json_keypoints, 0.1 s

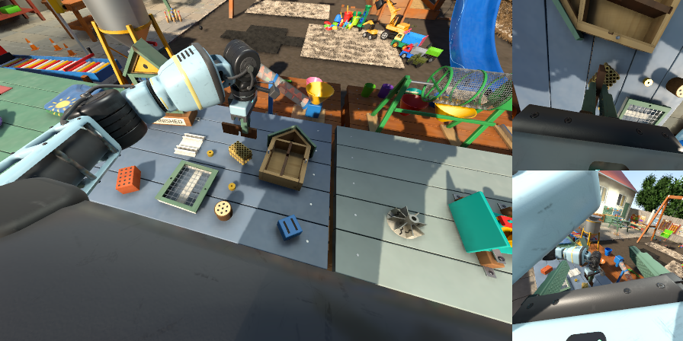R 374 -92 553, 60 80 -7, 74 -52 42, 110. L 603 166 132, 0 0 -100, -100 2 0, 8. Base. Head 15 56. Camera 186 19 531, 54 15 -83, 26 -97 0
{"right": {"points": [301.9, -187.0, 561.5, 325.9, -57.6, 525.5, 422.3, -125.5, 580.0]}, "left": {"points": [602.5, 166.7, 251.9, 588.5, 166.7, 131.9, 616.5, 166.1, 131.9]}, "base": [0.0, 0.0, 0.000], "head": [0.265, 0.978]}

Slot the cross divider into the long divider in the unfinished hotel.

{"right": {"points": [301.8, -187.0, 561.5, 325.7, -57.6, 525.5, 422.2, -125.5, 580.1]}, "left": {"points": [598.1, 106.6, 251.8, 588.1, 106.5, 131.8, 608.1, 105.8, 131.8]}, "base": [-0.1, 0.2, 0.000], "head": [0.265, 0.977]}
